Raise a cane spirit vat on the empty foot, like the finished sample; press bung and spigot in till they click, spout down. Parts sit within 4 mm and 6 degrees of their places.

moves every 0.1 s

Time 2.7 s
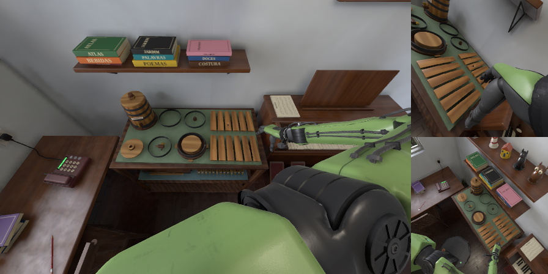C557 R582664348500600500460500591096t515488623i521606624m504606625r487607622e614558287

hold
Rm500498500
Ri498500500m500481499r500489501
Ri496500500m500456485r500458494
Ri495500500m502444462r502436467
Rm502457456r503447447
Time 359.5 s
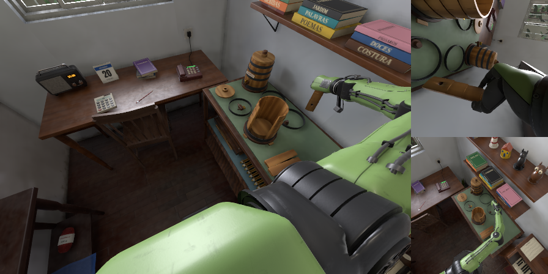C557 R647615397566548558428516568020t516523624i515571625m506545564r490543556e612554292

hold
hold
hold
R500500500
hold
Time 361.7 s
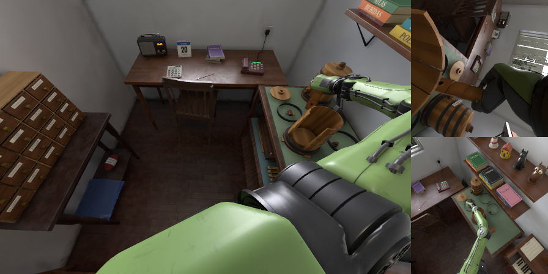C557 R647614397566548558428516568020t516523624i515571625m506545564r490543556e612553292

B492499514
R501501500
hold
hold
hold
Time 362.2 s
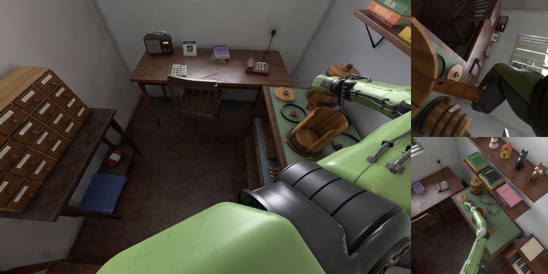C557 R647614397565549558428516567020t516523624i515571625m506545564r490543556e612553292

B500500500
R501497501501503499500
R503495503502506499500
R504493503504510499500
R505492503505513498500
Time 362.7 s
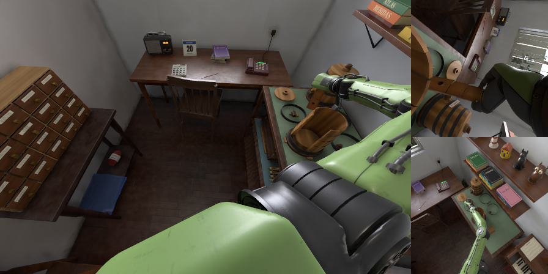C557 R649613397571546553435515574020t516523624i515571625m506545564r490543556e612553292

R504492501506515499500
R501492499507517500500
R497494497508517502500
R493497494508516504500
R489500491508516505500
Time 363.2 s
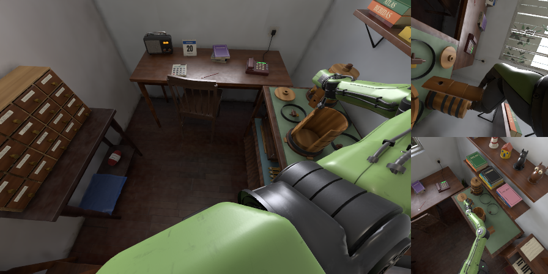C557 R649609396584542535460503592020t516523624i515571625m506545564r490543556e612552293

R485503488509515504500
R478508484508514505500e503511494
R471512480507513506500
R464516476505511506500
R461519472502507505500
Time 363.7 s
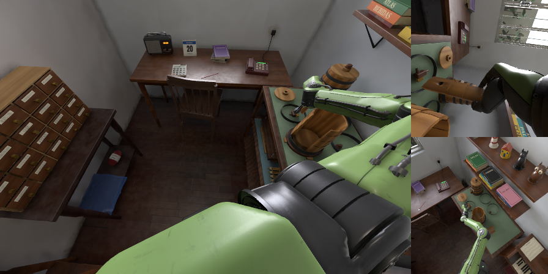C557 R636615386586548519486487598020t516523624i515571625m506545564r490543556e613557290

R459520471498503503500
R459519470495500501500
R461519468494498500500
R467518465493499499500
R480513464494504498500
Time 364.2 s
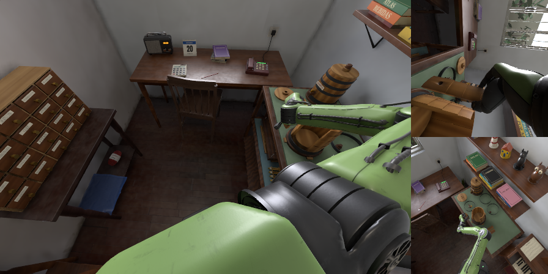C557 R615625368585551515487494599020t516523624i515571625m506545564r490543556e614558289

R494508465496508497500
R507504474498509496500
R515500485499509495500
R517500495500507496500
R515501500500504498500
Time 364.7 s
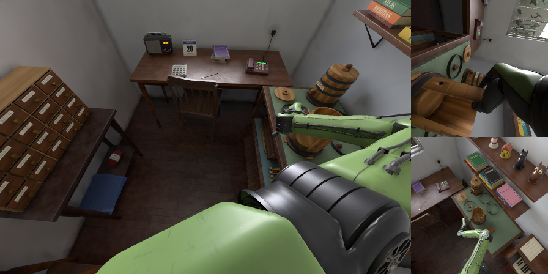C557 R618627356589546500501498600020t516523624i515571625m506545564r490543556e614563285

R510501501500502499500
R505501501
hold
hold
hold
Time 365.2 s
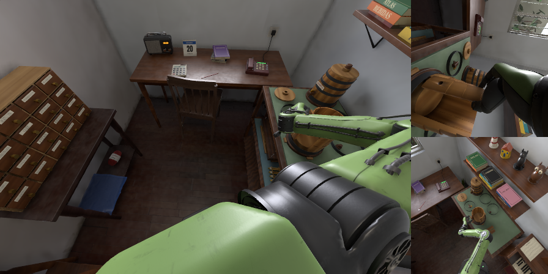C557 R621628357589545499503498600020t516523624i515571625m506545564r490543556e615563285

hold
hold
hold
hold
hold
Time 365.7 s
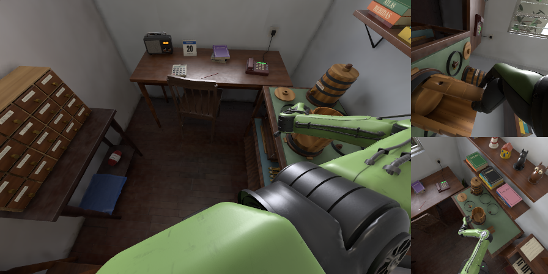C557 R621628357589545499503498600020t516523624i515571625m506545564r490543556e615563285

hold
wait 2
R501500500
R503501501500501500500
R504502501
R504503501499501501500
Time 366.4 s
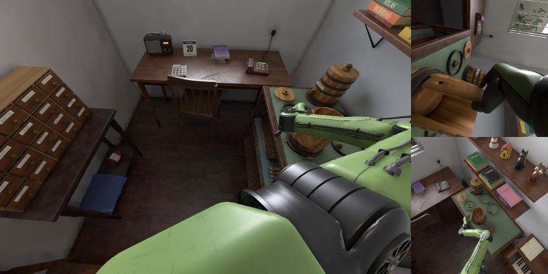C557 R622629357589545497504498600020t516523624i515571625m506545564r490543556e615564284

R503504501499501501500
R502504500
R502504500500500501500
R502505501500501502500
R502505501
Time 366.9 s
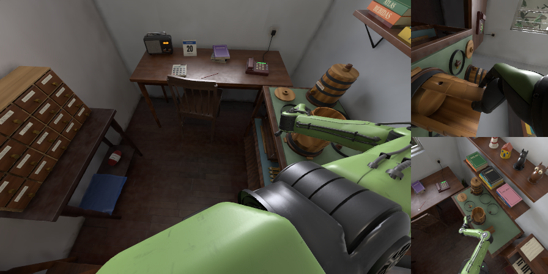C557 R624632357588548495506499600020t516523624i515571625m506545564r490543556e615568283

R502504500500500502500
R502504501501501502500
R502504501501502502500
R502504501500502502500
R502504501
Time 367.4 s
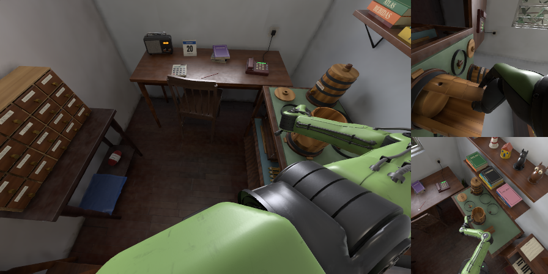C557 R625634358586551493508499600020t515523624i515571625m506545564r490543556e614571281

R502504501500500501500
R502504501501500501500
R501503500
R500502500500500500500
R500501500500500500500
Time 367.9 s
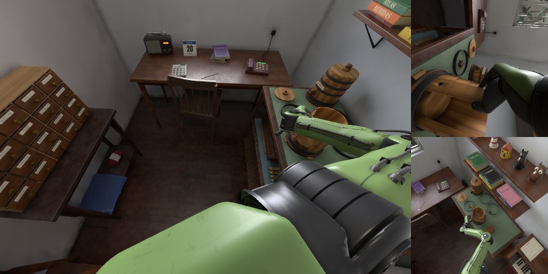C557 R626636358585552494508499600020t515523624i515571625m506545564r490543556e614573280

hold
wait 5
R500499500501501500500
R501499501
R501499501501501500500
R501500500501501500500
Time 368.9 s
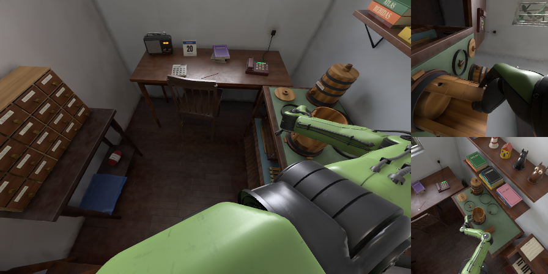C557 R626636358585553493509498600020t515523624i515571625m506545564r490543556e614573280

R501500500501501500500
R501499501501501500500
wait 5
R500500500t502508499i501492499
Rt501500500i500499500
Rt500499500i500501500
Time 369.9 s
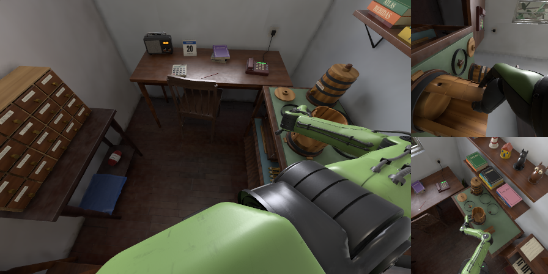C557 R627636359584553492511497599021t515522624i516572625m506545564r490543556e614574280

Rt500498500i500503500
Rt500497500i500504500
Rt500493500i500507500m500499503r500499502
Rm500499506r500499505
Rt500495500m500500506r500497507
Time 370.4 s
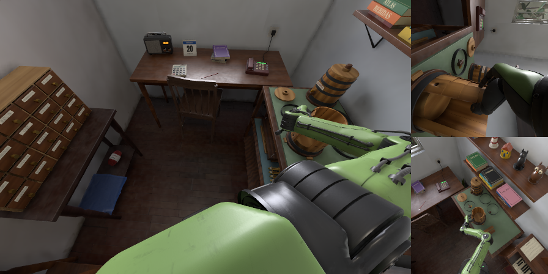C557 R627636359584553493511497599030t515516624i515578625m506544566r490542558e614574280

Ri500502500m500500506r500498506
Rm500500505r500499505
hold
Rm500500502
hold
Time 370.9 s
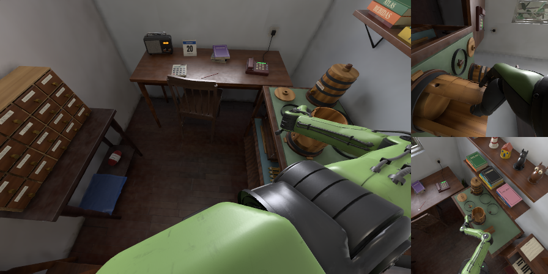C557 R627636359584553493511497599034t515513624i515580625m506544574r490540565e614574280

hold
R496497500
R489493501
R484495502500498501500
R481503502499494503500
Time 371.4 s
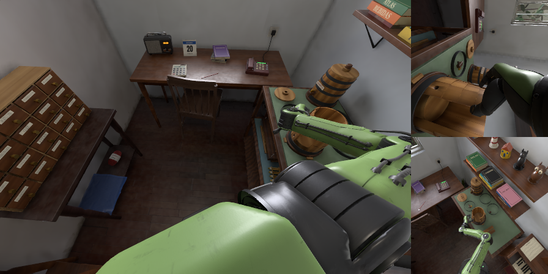C557 R623634359584554494509497600034t515513624i515580625m506544574r490540566e613574280

R480511503497490505500
R479518502496487506500
R478520501496485507500
R477520499496485507500
R476520498496485507500
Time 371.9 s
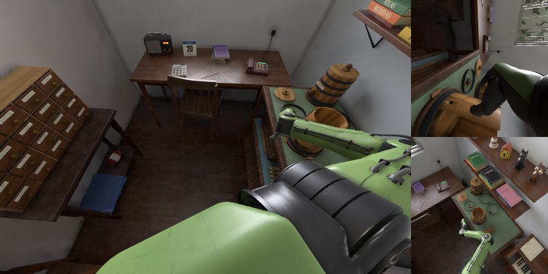C557 R611643360577563509485504599034t515513624i515580625m506544574r490540566e614575278

R475520496496485508500
R475520493496486508500
R475519491496486508500
R476519489495486508500
R479517488496488508500
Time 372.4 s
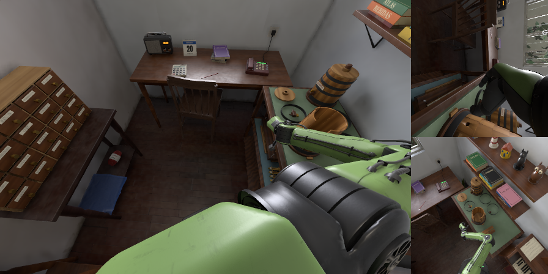C557 R597654357563574523458507590034t515513624i515580625m506544574r490540566e615575275

R483515487496491508500
R489512489497494506500
R494508493498497504500
R498504496
hold
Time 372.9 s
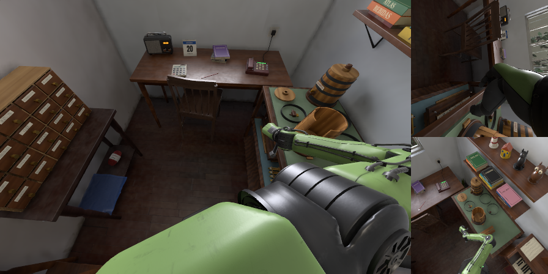C557 R591660353553581525449507585034t515513624i515580625m506544574r490540566e615575273

hold
hold
R499498500
R499494500e501492502
R500492500e500490501
R500494500e500493498
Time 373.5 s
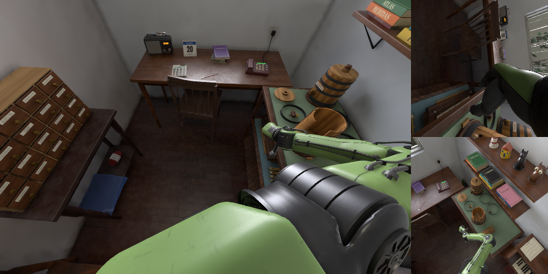C557 R591659353553581525449507585034t515513624i515580625m506544574r490540566e616574274

Re500498498
R500500500
hold
hold
hold
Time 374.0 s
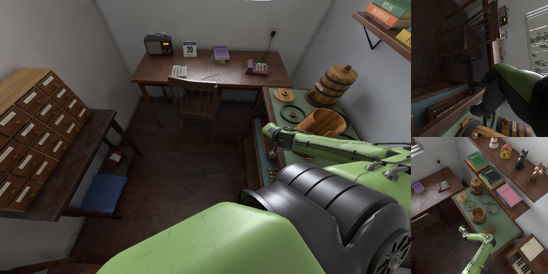C557 R591660353553581525449507586034t515513624i515580625m506544574r490540566e616575274

B500500495
B500500485
B500500470
R501500499 B500500457
B500500445
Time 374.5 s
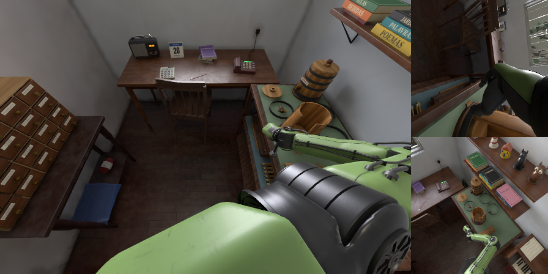C557 R591660353553581525449507586034t515513624i515580625m506544574r490540566e615574276

R501500499 B500500437
B500500431
B500500428
B500500427
B500500429
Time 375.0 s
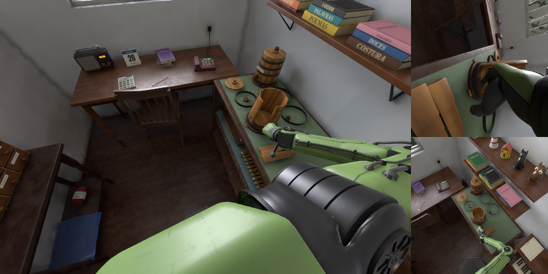C557 R591660353553581525449507586034t515513624i515580625m506544574r490540566e614574277

B500500435
R500499500500500500500 B500500442
B500500452
R499500500 B500500464
B500500478
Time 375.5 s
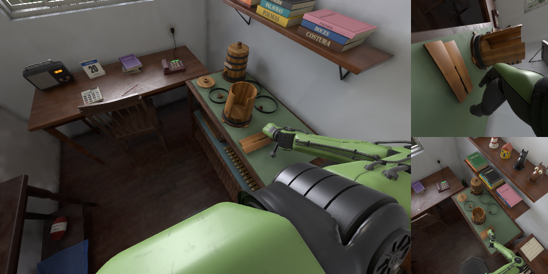C557 R591660353553581525449507585034t515513624i515580625m506544574r490540566e615574275

B501500491
R498499501 B509500505
B522500517
B531501524
B528501522
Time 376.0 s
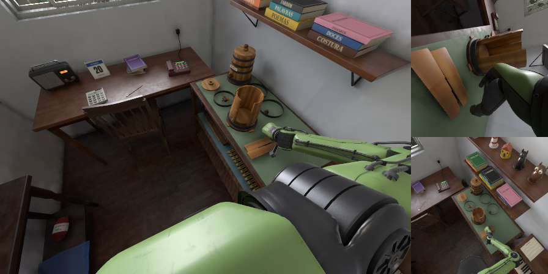C557 R591660353553581525449507585034t515513624i515580625m506544574r490540566e617574271

R499501501 B516500512
hold
hold
hold
hold
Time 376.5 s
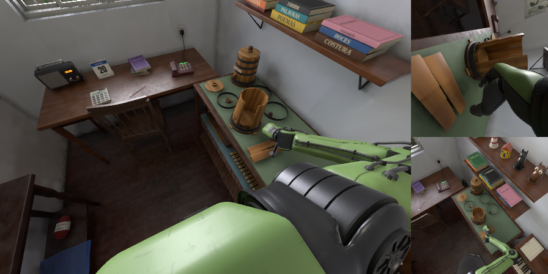C557 R590660353553581525449507586034t515513624i515580625m506544574r490540566e615574275

hold
hold
hold
hold
hold
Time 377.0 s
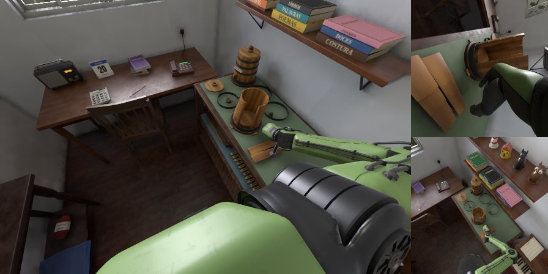C557 R591660353553581525449507586034t515513624i515580625m506544574r490540566e615574274

R500506495498499502500
R503512488496499505500
R511517482495503507500
R519519481494507508500
R523515486495509507500
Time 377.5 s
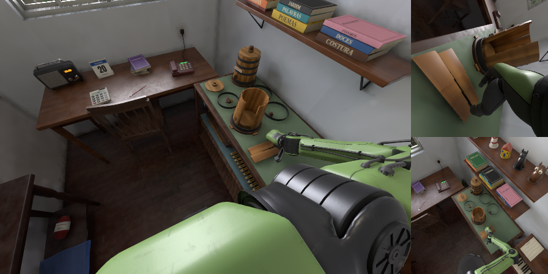C557 R596668345545588515453509588034t515513624i515580625m506544574r490540566e617571274

R524509491495510507500
R519505493496509506500
R513503494497506504500
R507501496498503502500
hold
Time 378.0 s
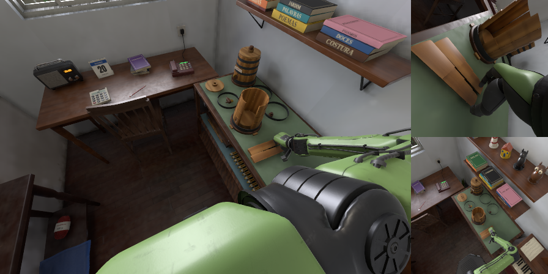C557 R604670342539592505463510592034t515513624i515580625m506544574r490540566e617564278

hold
hold
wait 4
R500501500500500501500t500504500i500496500
R500502500500500503500
R500502500500500504500t500509499i500491499m500500498r500500498
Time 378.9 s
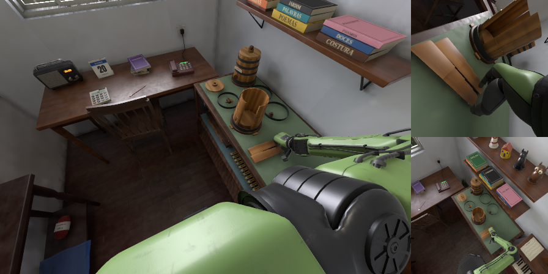C557 R604671342537593505462510592030t515516624i515578625m506544574r490540566e617565278

R500502500499500505500t500501500i500499500m500500501r500500501
R501502500499501505500t500507499i500493499m500500499r500500499
R500502499499501505500t500498501i500502501m500500501r500500501
R500502499500500504500
R501502500500500504500m500500501r500500501
